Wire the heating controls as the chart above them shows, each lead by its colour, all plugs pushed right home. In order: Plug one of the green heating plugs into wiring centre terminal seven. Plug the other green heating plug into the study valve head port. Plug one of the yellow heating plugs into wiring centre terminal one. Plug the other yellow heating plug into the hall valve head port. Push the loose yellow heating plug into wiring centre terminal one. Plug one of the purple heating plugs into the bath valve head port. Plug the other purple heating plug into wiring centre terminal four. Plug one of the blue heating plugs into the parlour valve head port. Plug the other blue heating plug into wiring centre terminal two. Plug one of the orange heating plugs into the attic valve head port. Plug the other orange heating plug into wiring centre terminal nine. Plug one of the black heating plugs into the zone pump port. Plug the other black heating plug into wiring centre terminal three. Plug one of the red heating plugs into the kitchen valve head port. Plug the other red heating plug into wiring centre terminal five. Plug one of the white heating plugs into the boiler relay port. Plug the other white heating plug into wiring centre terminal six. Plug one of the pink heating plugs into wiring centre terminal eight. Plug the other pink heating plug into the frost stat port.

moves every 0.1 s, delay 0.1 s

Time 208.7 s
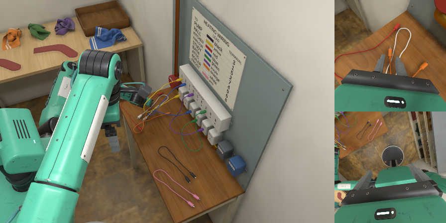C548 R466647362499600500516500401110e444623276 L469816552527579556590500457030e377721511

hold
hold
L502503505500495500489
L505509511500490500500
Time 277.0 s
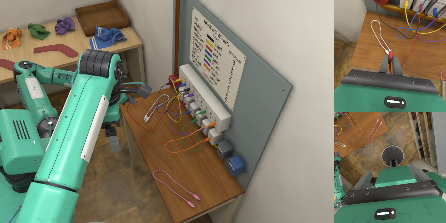C548 R466647362499600500516500401110e444623277 L453780518556579527543500410014e334709496

L527486449e527507516
L528486448e534509518
L529485450
L534482455
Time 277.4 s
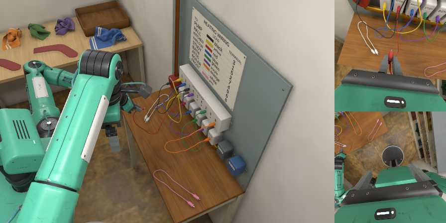C548 R466647362499600500516500401110e444623277 L464773496556579526542500409014e344713502

L539479462
L545476473500501499500
L548475485
L550475494
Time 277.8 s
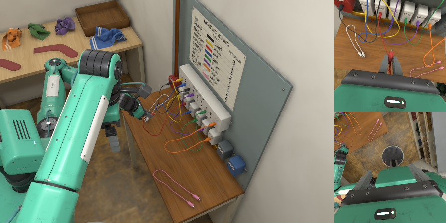C548 R466647362499600500516500401110e444623277 L480765481556579526542500409014e367715510

L550477501
L550483507
L547489511e542497499
L545494515e539497498
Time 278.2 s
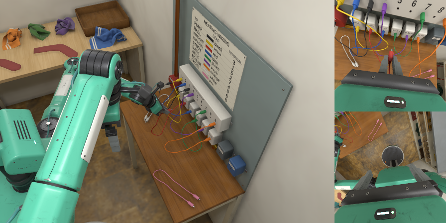C548 R466647362499600500516500401110e444623277 L504757482556579525541500409014e393715511

L543497517e534499497
L538500516e531501497
L533500514e527500496
L519499509
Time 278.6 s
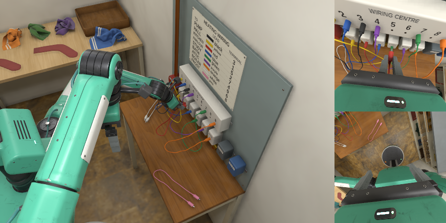C548 R466647362499600500516500401110e444623277 L522756489556579525542499409014e406715510

hold
hold
L498499499500500500500
hold
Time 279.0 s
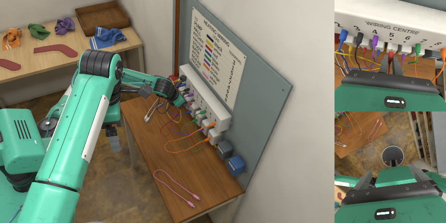C548 R466647362499600500516500401110e444623277 L525756491557578525541499409014e407715509

hold
hold
hold
hold
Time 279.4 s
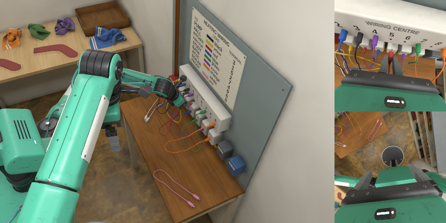C548 R466647362499600500516500401110e444623276 L525756491556579525541499409014e407715509

hold
hold
hold
hold
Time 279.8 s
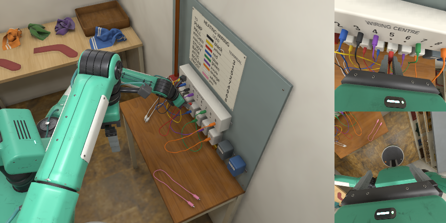C548 R466647362499600500516500401110e444623277 L525756491557579525541499409014e407715509

L500498499
L503496503500500502500
L507494507499500504500
L509494508498500504500
L510496507
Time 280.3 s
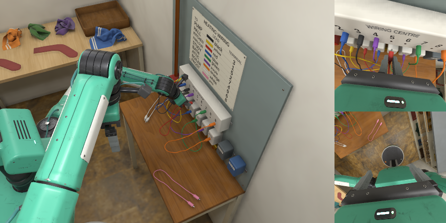C548 R466647362499600500516500401110e444623277 L526755492554580525541500409014e409715509

L509497505500500501500
L507498504
L506498503
L507498502
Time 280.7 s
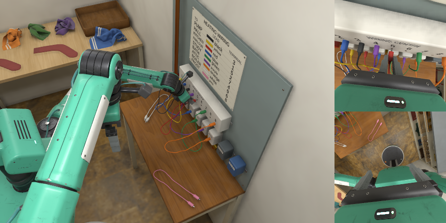C548 R466647362499600500516500401110e444623277 L531755496552582524541500409014e413714508

L508499503
L510499503
L509500503502500496500
L507502503503499494500
